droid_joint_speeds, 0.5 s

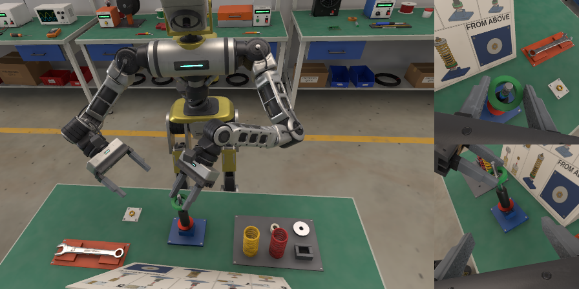R joints 21 41 -10 117 -101 76 -28, 451 -159 186, 37 71 -60, 89 -46 0, 95. L joints 50 21 -51 106 -138 72 17, 514 -22 175, 51 -52 -68, -71 -70 0, 47. Torso joints 414. Base. Camera 917 106 740, -74 -3 -67, 0 100 -5

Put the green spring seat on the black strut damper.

[0.00, 0.00, 0.00, 0.00, 0.00, 0.00, 0.00, 0.14, -0.10, 0.02, -0.04, -0.04, -0.07, -0.12, -0.03, 0.66, 0.000, 0.000, 0.000, 0.000]
